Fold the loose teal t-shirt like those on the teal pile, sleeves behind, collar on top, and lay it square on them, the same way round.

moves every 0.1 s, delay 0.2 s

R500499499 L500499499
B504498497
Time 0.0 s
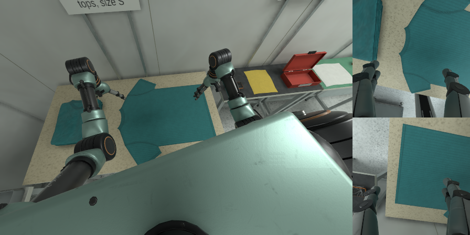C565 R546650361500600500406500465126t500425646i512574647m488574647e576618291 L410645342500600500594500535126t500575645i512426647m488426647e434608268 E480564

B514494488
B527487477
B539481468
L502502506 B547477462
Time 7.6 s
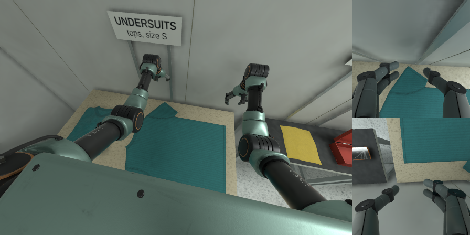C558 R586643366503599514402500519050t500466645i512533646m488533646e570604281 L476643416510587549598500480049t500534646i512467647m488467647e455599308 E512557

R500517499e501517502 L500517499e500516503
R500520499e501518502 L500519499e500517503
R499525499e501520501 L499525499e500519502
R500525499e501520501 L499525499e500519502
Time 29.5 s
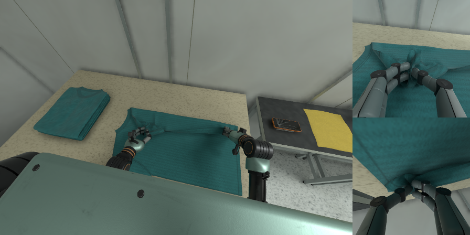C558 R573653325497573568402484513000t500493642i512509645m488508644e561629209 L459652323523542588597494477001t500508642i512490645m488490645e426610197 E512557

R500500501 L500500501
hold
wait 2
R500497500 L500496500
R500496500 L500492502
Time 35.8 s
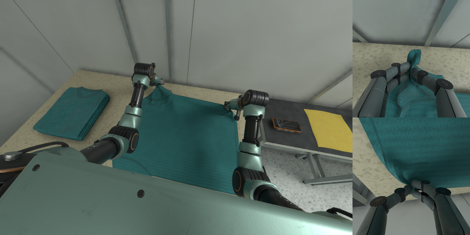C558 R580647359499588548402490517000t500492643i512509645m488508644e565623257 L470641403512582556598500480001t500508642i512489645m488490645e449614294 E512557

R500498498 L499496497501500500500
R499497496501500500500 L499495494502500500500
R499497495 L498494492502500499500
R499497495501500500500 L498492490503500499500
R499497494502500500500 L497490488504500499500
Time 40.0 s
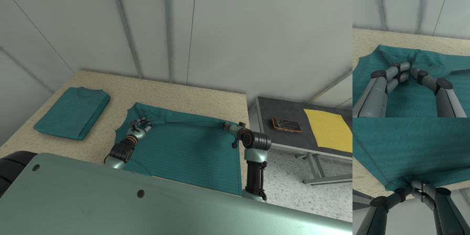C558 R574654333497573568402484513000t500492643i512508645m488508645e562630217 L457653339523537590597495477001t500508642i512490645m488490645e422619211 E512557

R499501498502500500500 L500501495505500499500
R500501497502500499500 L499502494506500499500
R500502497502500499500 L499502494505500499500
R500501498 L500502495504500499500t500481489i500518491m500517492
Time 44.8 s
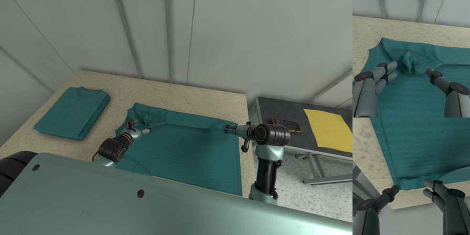C558 R575642319495588548402486516050t500466646i512533647m488533647e569630223 L456645329520560577598496478059t500539645i512463647m488462647e414615211 E512557

R500497498
hold
L500499499
hold
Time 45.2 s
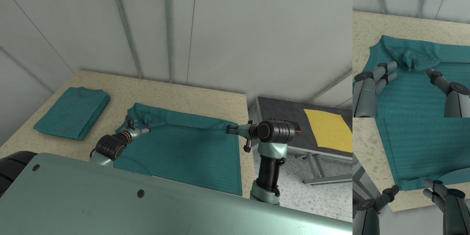C558 R575641317495590544402487516050t500466646i512533647m488533647e570630224 L456643328520564574598495479059t500539645i512463647m488462647e412616212 E512557

L500499500t500496500i500504500m500504500
L500499502500500501500t500488500i500512500m500512500
L501499505499500501500t500488500i500512500m500512500
L502498509497500501500t500488500i500512500m500512500
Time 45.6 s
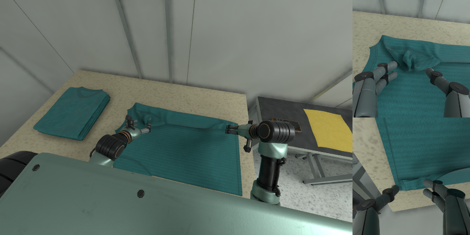C558 R575641317495590544402487516050t500466646i512533647m488533647e570630224 L456643328519564574598495479052t500535645i512466647m488465647e413616213 E512557

L502498513495500501500t500488500i500512500m500512500
L502498517494500502500i500508500
L502498520494500502500t500492498i500506498m500506498
L503497520494500502500t500497500i500503500m500503500
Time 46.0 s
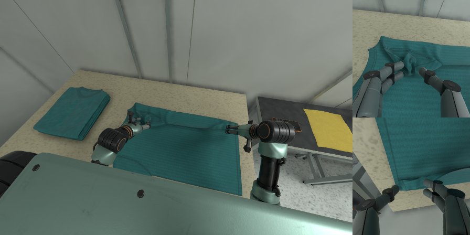C558 R575641317495590544402487516050t500466646i512533647m488533647e570630224 L456643335518570569598496479022t500520645i512481647m488481647e416621222 E512557

L503497520494500502500t500494498i500505499m500505499
L503498519494500502500t500485494i500512496m500512496
L503499518493500502500t500499500i500501500m500501500
L503499518493499502500t500493498i500506498m500506498
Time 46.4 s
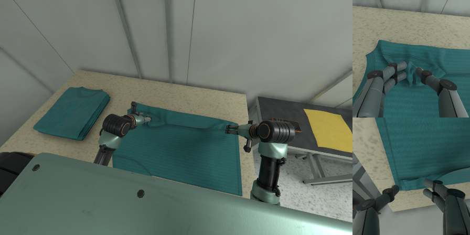C558 R575641317495590544402487516050t500466646i512533647m488533647e570630224 L457643343516576563598497479010t500513643i512486645m488486645e422627236 E512557

L503500520494499502500t500507504i500495503m500495503
L504502521494500502500t500505503i500497502m500497502
L504504521494500503500
L503506521494500502500
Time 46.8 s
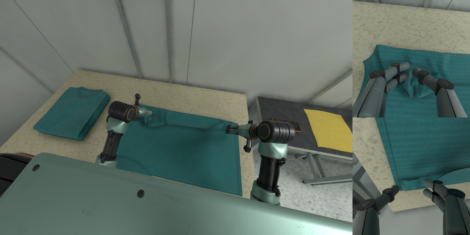C558 R575641317495590544402486516050t500466646i512533647m488533647e570630224 L459643351513582555598498480009t500513644i512486646m488486646e430629250 E512557

L503508520493500502500
L503510515493500502500t500501500
L502512509494500502500
L500513501495500502500
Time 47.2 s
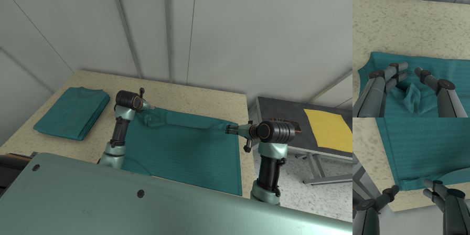C558 R575641317495590544402487516050t500466646i512533647m488533647e570630224 L460647359511588547598499480013t500516646i512485647m488485647e436629262 E512557

L499512496496500502500
L499509494497500501500
L498506494498499501500
L498502494
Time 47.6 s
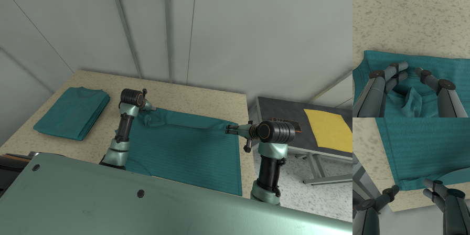C558 R575641317495590544402486516050t500466646i512533647m488533647e570630224 L460653359509591541598500480014t500516646i512485647m488485647e438629263 E512557

L499501492499500500500
L498500488
L497501484
L496501482499500500500
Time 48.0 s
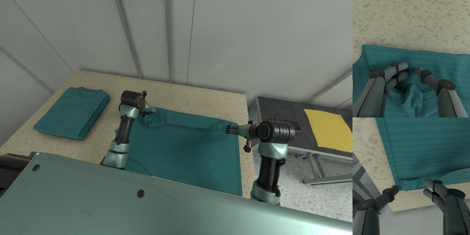C558 R575641317495590544402486516050t500466646i512533647m488533647e570630224 L459654355508592540598500481014t500516646i512485647m488485647e438629260 E512557

L496501481
L496500482
L496501482499500501500
L496500482
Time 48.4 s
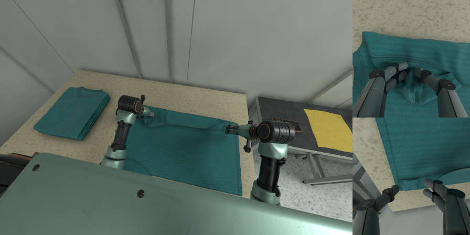C558 R575641317495590544402486516050t500466646i512533647m488533647e570630224 L458655347508592539598500481014t500516646i512485647m488485647e435630254 E512557

L497500481499500500500
L497500481
L496500481499500500500
L496499482
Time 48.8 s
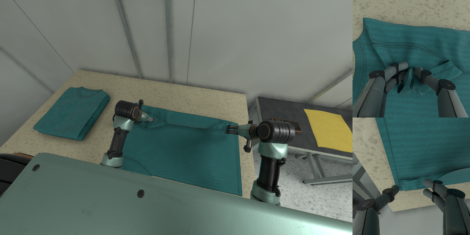C558 R575641317495590544402486516050t500466646i512533647m488533647e570630224 L456655340507592538598500481014t500516646i512485647m488485647e432630247 E512557

L497500482499500500500
L497501481
L497501480499500500500
L496500480
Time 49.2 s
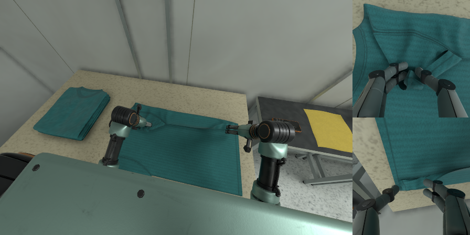C558 R575641317495590544402486516050t500466646i512533647m488533647e570630224 L455655333507593536598500481014t500516646i512485647m488485647e429629240 E512557

L496499480499500500500
L496499481
L497499482499500501500
L497500482
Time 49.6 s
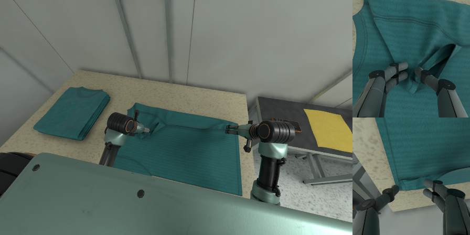C558 R575641317495590544402486516050t500466646i512533647m488533647e570630224 L453655324507593535598500481014t500516646i512485647m488485647e426627233 E512557

L497499483499500500500
L497494485
L497491486499500500500
L498491489
